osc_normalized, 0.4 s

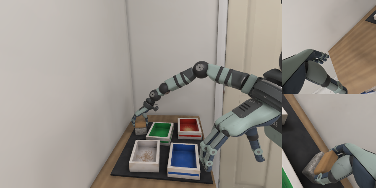R 640 -450 67, 1 0 -100, 100 1 1, 61, tips 13 3 105, 18 77 106, 3 77 105, -10 72 102. L 433 296 331, 0 0 -100, -100 0 0, 81, tips 13 10 103, 18 -89 104, 3 -89 105, -11 -90 102. Base. Camera 579 604 547, 4 -96 -26, -100 -3 -7

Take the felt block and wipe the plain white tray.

[-0.001, 0.000, 0.073, 0.000, 0.000, 0.000, -0.14, 0.002, 0.023, -0.005, -0.002, -0.013, -0.002, 0.000, -0.011, 0.000, 0.000, 0.000, 0.000, 0.000, 0.000, 0.000, 0.000, 0.000, 0.000, -1.00, 0.000, 0.000, 0.000, 0.000, 0.000, 0.000, 0.000, 0.000, 0.000, 0.000, 0.000, 0.000, 0.000, 0.000, 0.000]
